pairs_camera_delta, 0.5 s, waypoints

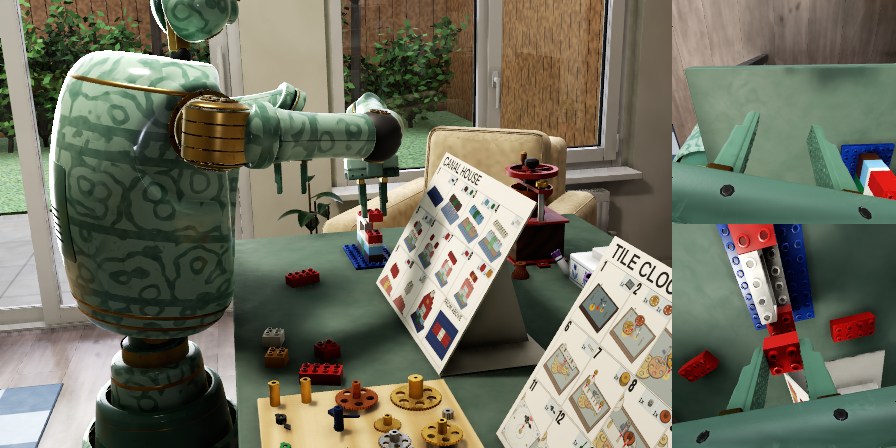R 82 -27 1679, 6 99 13, 98 -8 15, 30. L -107 -86 1880, 3 96 28, 99 0 -11, 48. Base. Camera 560, -4 -96 -27

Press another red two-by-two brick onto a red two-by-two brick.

R: position x=-2 y=+13 z=+8 rotation rx=+0.0 ry=+0.6 rz=+0.7 grip=-30 | L: position x=+0 y=+0 z=+0 rotation rx=+0.3 ry=+0.1 rz=-0.3 | base forward=+0 left=+0 turn_left=-0.1
